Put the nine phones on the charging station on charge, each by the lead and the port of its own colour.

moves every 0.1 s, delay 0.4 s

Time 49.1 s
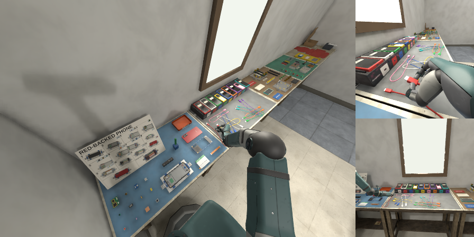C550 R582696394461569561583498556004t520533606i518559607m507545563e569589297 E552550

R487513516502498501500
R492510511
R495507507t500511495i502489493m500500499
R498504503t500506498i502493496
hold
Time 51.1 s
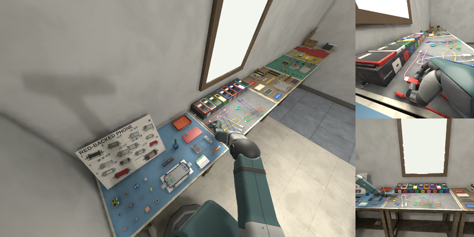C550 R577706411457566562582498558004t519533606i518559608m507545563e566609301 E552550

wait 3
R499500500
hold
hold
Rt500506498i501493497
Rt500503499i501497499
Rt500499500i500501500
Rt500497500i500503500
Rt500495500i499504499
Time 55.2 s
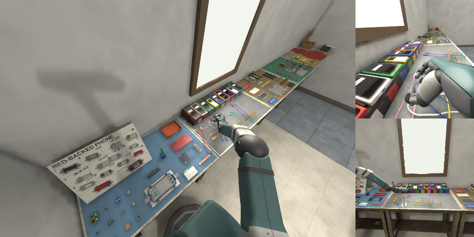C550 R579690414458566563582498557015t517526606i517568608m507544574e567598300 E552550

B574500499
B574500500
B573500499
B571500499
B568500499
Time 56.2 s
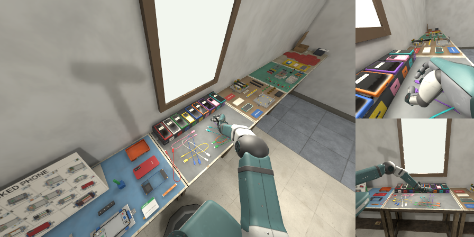C550 R579690414458566563582498557015t517526606i517568608m507544574e567598300 E552550

B534500499
R499499499500500500500 B526500499
B518500500
B509500500
hold
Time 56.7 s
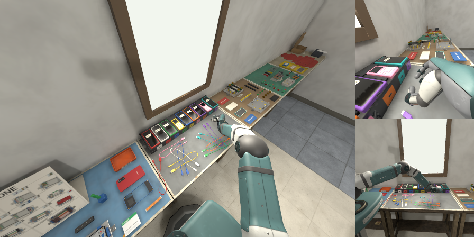C550 R579690414458566563582498557015t517526606i517568608m507544574e567598300 E552550

hold
hold
hold
R491499490495496496500t500498500i500501500
R482498479490492493500
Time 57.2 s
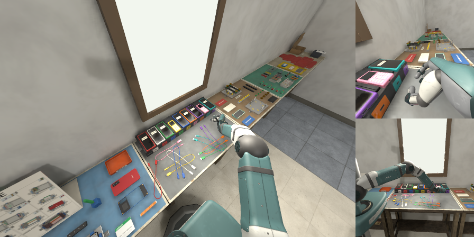C550 R579690414458566563582498557015t517526606i517568608m507544574e567598300 E552550

R479497474488490491500i500501500
R479498475489489491500
R479498477489488491500
R479498478490488490500
R480498479491488490500
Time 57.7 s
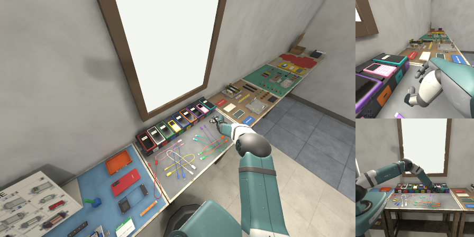C550 R574690407459575551577498564017t517524606i517569608m507544574e565591298 E552550

R481499479491487490500
R482499480492487490500
R482498481493487490500
R482498481493486491500
R483499482494486490500
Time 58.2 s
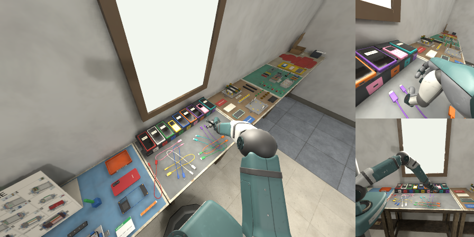C550 R563690393466590527559498581018t518524606i517569608m507544574e561581295 E552550

R484498482495486490500
R484499483496485491500
R484498483496485491500
R485499484497485491500
R485499484497485491500
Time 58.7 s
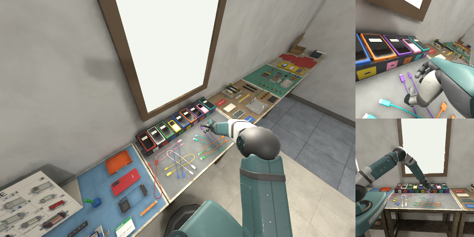C550 R556689384476597511539499592018t518524606i517569608m507544574e557574292 E552550

R485500484498485491500
R485499484499484491500
R486499485499485491500
R491499491499491494500
hold
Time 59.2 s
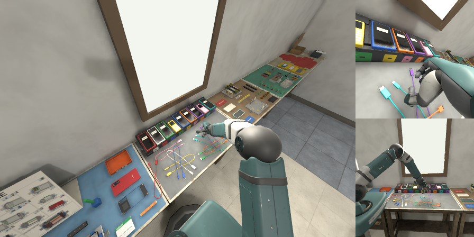C550 R548689374493600501510499600018t518524606i517569608m507544574e553569289 E552550

R499500500500500500500
hold
hold
R492515500500499500500
R485529501499497500500
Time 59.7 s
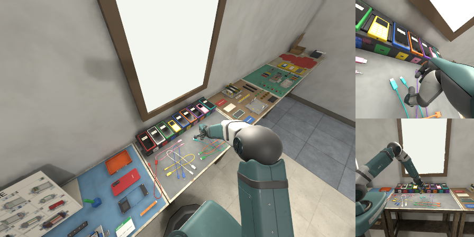C550 R545689371500600500498500600018t518524606i517569608m507544574e550567287 E552550

R483535501499497500500
R488530501500498500500
R493525500
R497520500
R499514500
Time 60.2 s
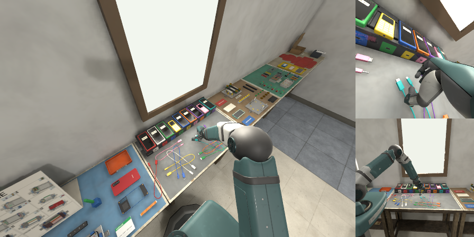C550 R541698372500600499495501600018t517524606i517569608m507544574e548574291 E552550

R500509500
hold
hold
hold
Rt500505500i500495500
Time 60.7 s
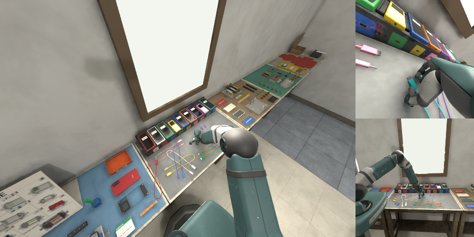C550 R539708372500600499494501600018t517524606i517569608m507544574e547581295 E552550

hold
hold
Rt500503500i501495500
hold
Rt500502500i500495501
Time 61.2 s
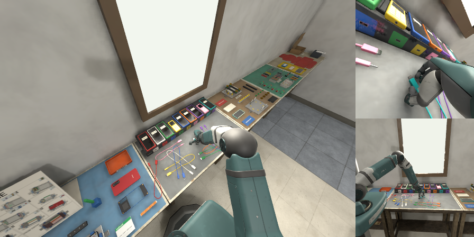C550 R539708372500600500494500600013t518527607i517566607m507544574e547581295 E552550

R500502500t500498500i499500500
R500505499t501506496i501493496m500500499
R500508499t502514493i503488493m500500497
R500508499t502518491i503484491
R500508499t502515493m500500497
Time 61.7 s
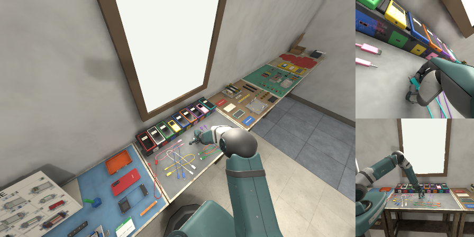C550 R539708372500600500494500600008t517529607i518561608m507544574e547581295 E552550

R500509498t502516494i501484493m500500497
R499510498m500500497
R499511498t502515493i501484492m500500497
Rm500500497
hold
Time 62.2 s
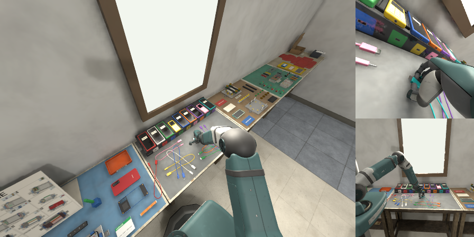C550 R539709373499600501495499600003t517534604i521559605m507544570e547582296 E552550

Rm500500497
hold
hold
Rm500501498
R500501501499500500500
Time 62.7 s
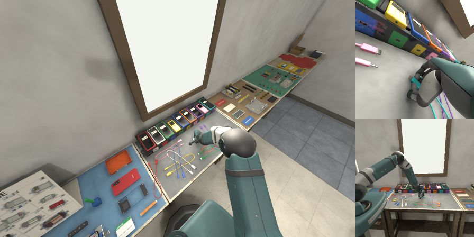C550 R538708373499600502495498600003t518534604i519559606m507544564e547582297 E552550

R501502500498500500500
R502500499497500500500
R505492497497503501500
R507483498498507504500
R509473497500512507500
R511468497501515509500
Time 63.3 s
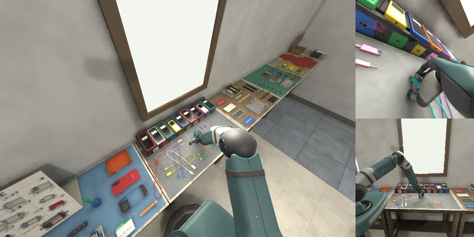C550 R539708372499600500495500600003t518535604i519559607m507545562e547581296 E552550

R513467496501516510500t502513493
R514467496501516510500
R513465496502516510500
R513464496503516510500
R514462496504515510500
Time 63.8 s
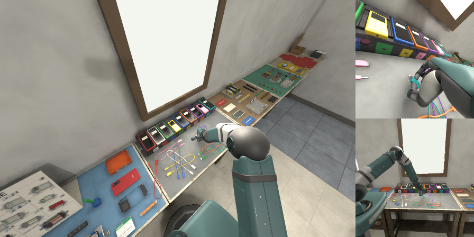C550 R543695371486599501516501599003t517535604i519559607m507545562e550571290 E552550

R514459496505515510500
R514454496505515510500
R514450496506514510500
R514447496506513509500
R513445496506512509500
